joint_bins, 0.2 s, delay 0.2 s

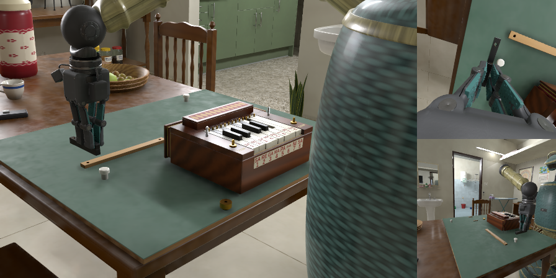R joints 121 7 60 97 120 64 73, 674 163 130, 1 0 -100, 4 -100 0, 11. Torso joints 507. Base. Camera -169 682 508, 64 -68 -36, -72 -70 3

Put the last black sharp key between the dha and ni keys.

137 147 124 149 126 128 128 14 128 128 128 128
